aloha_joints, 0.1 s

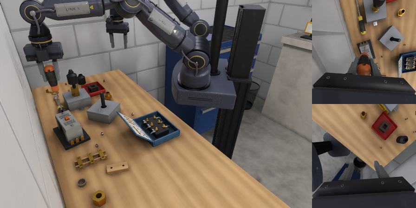R joints -8 46 37 81 -42 79 144, 481 0 1076, 0 0 -100, 100 0 0, 62. L joints 2 50 -53 42 22 88 80, 574 470 1095, 0 1 -100, -90 -44 0, 32. Torso joints 578. Base. Camera 68 1092 1425, 16 -83 -53, -98 -19 0
[0.036, 0.876, -0.930, 0.727, 0.385, 1.536, 1.402, 0.29, -0.147, 0.803, 0.643, 1.410, -0.736, 1.375, 2.518, 0.56, 0.578, 0.000, 0.000, 0.000]

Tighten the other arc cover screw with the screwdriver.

[0.062, 0.863, -0.844, 0.727, 0.326, 1.523, 0.929, 0.00, -0.147, 0.803, 0.643, 1.408, -0.735, 1.378, 2.518, 0.56, 0.577, 0.000, 0.000, 0.000]
